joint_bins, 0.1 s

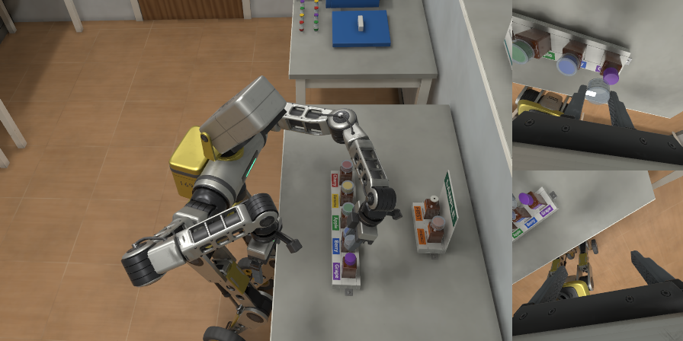R joints 1 122 35 117 -44 101 -138, 281 -290 326, 0 0 -100, 0 -100 0, 110. L joints 102 -3 -97 56 -58 95 -101, 445 -69 169, -30 -11 -95, 34 -94 0, 38. Torso joints 392. Base. Camera 588 -893 1469, -30 58 -76, 92 37 -8

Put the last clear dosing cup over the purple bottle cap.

128 128 128 128 128 128 128 255 125 122 127 117 126 129 123 83 128 128 128 128
